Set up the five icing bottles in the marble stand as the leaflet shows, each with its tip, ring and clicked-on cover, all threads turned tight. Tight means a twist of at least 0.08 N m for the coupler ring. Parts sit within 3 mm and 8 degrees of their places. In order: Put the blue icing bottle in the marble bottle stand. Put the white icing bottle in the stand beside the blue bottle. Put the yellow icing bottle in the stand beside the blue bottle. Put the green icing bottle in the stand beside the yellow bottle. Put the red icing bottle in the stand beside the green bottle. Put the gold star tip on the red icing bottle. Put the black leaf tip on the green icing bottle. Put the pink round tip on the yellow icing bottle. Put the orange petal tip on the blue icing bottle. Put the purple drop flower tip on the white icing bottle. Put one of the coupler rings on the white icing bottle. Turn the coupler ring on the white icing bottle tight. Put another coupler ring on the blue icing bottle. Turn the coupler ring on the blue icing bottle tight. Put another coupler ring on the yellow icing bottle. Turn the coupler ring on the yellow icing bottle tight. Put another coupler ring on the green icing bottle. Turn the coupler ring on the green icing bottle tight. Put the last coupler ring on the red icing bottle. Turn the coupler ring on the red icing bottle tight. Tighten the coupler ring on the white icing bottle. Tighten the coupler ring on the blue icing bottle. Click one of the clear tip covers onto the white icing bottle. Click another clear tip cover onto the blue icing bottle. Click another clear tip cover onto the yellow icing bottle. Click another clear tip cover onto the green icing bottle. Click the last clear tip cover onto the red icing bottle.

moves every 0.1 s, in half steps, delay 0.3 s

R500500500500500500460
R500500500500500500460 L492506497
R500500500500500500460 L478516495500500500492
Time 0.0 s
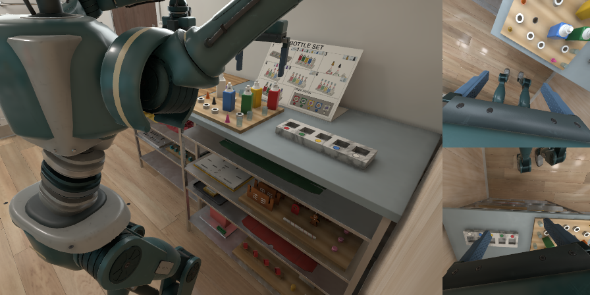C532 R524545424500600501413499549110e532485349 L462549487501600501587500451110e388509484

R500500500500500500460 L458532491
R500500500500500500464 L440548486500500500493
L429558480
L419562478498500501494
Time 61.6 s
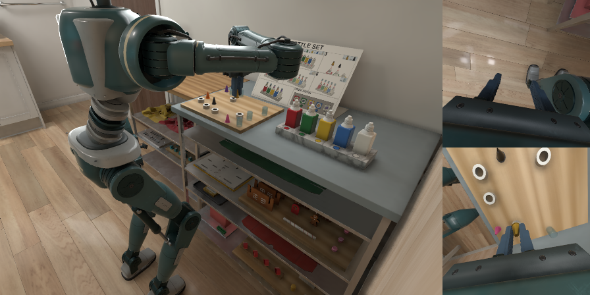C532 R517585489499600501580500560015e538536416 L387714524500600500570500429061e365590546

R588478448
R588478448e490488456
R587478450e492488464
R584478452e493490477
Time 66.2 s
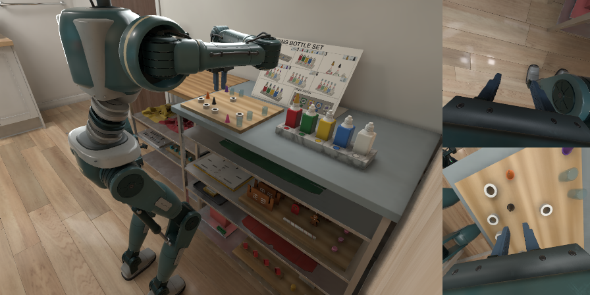C532 R496589516500600500580500560028e531537447 L387714524500600500570500429061e365590547

R498512501
hold
R500500500
hold
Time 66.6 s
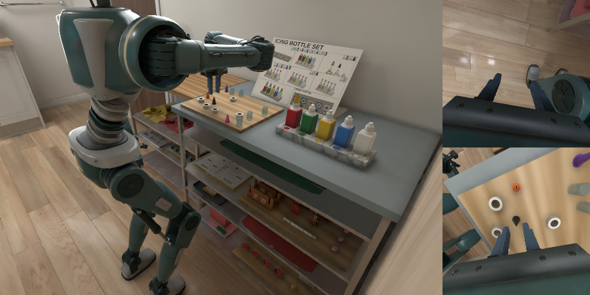C532 R492594519500600500580500560028e527540453 L387713524500600500570500429061e365590547

hold
R500512500
R500526500
R500536500
R500540500
R498534501
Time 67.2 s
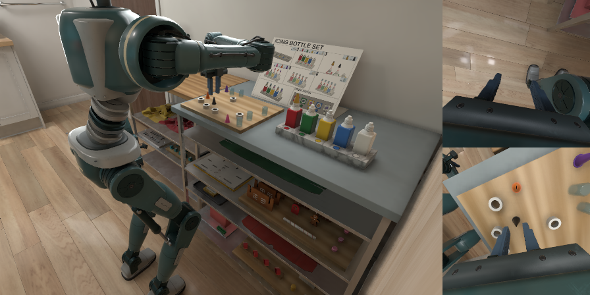C532 R492596519500600500580500560028e527542453 L387714524500600500570500429061e365590547

R500524500
hold
R500504500
R500500500500500500484
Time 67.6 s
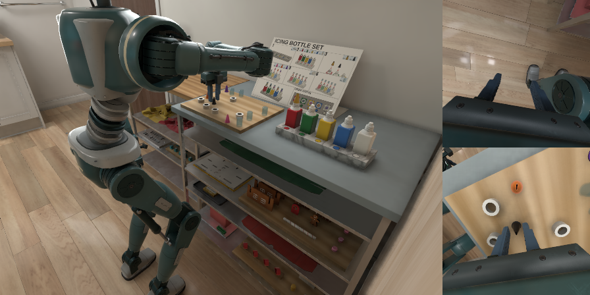C532 R492603519499600500580500560028e527545453 L387714524500600500570500429061e365590547

hold
hold
hold
hold
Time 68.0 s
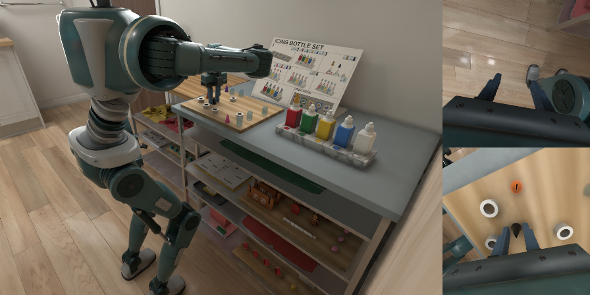C532 R492605519500600500580500560027e527546453 L387714524500600500570500429061e365590547

hold
R500486500
R504470498e506478495
R519464484
R537464470
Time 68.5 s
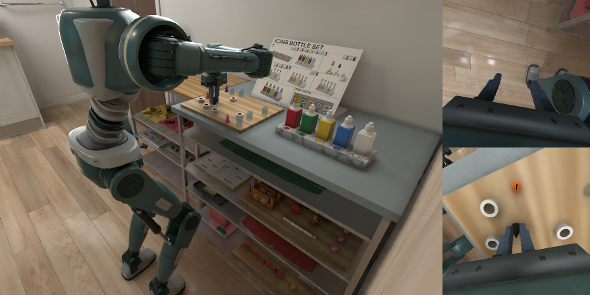C532 R492605519500600500580500560016e527546453 L387714524500600500570500429061e365590547

R556464454
R570464441
R576466436
R576468436
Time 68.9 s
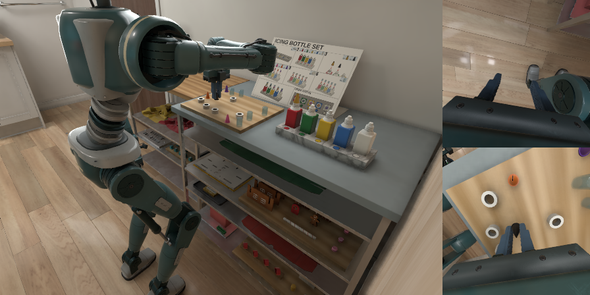C532 R496598516500600501580500560016e530541449 L387714524500600500570500429061e365590547

R575470438
R577468438
R577468438
R577468438
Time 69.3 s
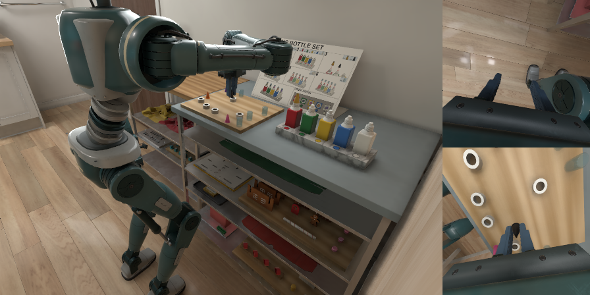C532 R512590502499600501580500560016e536537431 L387713524500600500570500429061e365590547

R576468436
R578468435
R577468438e493482443
R577468438
